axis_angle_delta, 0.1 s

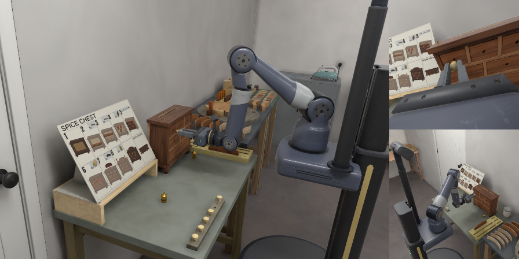R 582 135 199, 100 0 0, 0 -100 0, 18. Base. Camera 75 1302 685, 34 -88 -35, -92 -38 5

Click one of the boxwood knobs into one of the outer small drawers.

position: 0.6 -0.1 0.0; rotation: -0.36 0.91 0.18 0.2; gripper: 0.9
base: 0.0 0.0 0.0
